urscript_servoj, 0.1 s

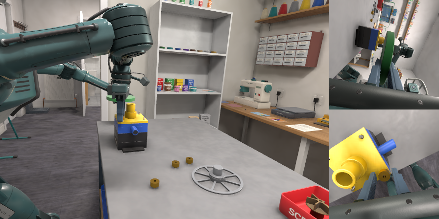R joints 108 19 -102 101 -75 81 103, 412 -26 126, 0 0 -100, -41 -91 0, 35. L joints 85 49 -119 45 16 105 155, 504 303 141, -15 -99 1, 1 0 100, 16. Torso joints 365. Base. Camera 203 -714 323, 48 85 -22, 88 -48 6
servoj([1.8768, 0.3385, -1.7839, 1.7673, -1.3019, 1.4162, 1.7991]) # right
rq_move(174) # right
servoj([1.4810, 0.8519, -2.0831, 0.7805, 0.2714, 1.8377, 2.6980]) # left
rq_move(218) # left
set_torso([0.365])
set_base([0.000, 0.000, 0.0000])

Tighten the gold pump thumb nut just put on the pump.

servoj([1.8459, 0.3420, -1.7478, 1.7676, -1.3300, 1.4489, 1.3028]) # right
rq_move(223) # left
